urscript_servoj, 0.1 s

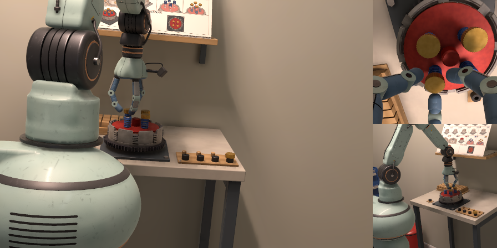R joints 18 20 119 3 37 -162, 395 -129 118, 0 0 -100, -79 62 0, 33, tips 0 -25 147, 21 12 147, -21 12 147. Torso joints 311. Base. Camera -1035 -135 431, 97 -11 -24, -9 -99 9
servoj([0.3142, 0.3471, 2.0737, 0.0484, 0.6409, -2.8290])
rq_move(196)
set_thumb([0.000, -0.025, 0.147])
set_index([0.021, 0.012, 0.147])
set_middle([-0.021, 0.012, 0.147])
set_torso([0.311])
set_base([0.000, 0.000, 0.0000])

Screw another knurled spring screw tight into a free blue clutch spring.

servoj([0.3113, 0.3486, 2.0746, 0.0417, 0.6379, -2.9260])
rq_move(195)
